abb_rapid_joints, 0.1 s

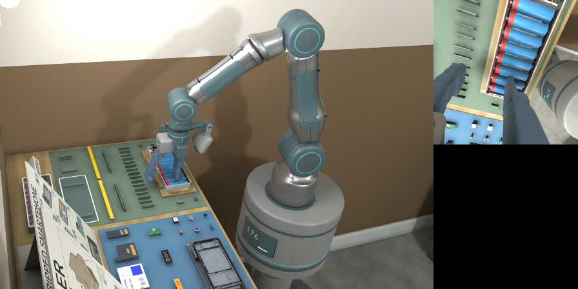R joints 30 8 123 0 48 -98, 381 -207 40, 1 -1 -100, -93 38 -1, 71. Torso joints 37. Base. Camera 1198 658 958, -63 -55 -55, -71 69 13
MoveAbsJ [30.5,8.4,123.1,-0.1,48.0,-98.4], vmax, fine, tool0;
g_MoveTo 71.3;
Set_torso [36.7];
Set_base [0.0,0.0,0.0];

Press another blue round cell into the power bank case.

MoveAbsJ [30.3,9.7,124.0,-0.1,46.1,-98.2], vmax, fine, tool0;
Set_torso [35.7];
Set_base [0.1,0.0,0.0];
